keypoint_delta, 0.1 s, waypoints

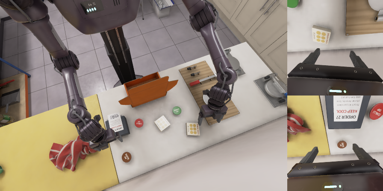R -210 702 -2, 10 96 -26, 93 0 37, 110. L 324 727 115, 7 88 -46, 99 -1 14, 95. Base. Camera 847, -5 93 35, 100 5 0

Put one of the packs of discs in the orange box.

R521520469546498501478495488 L465511483489503495496503510 B500500500
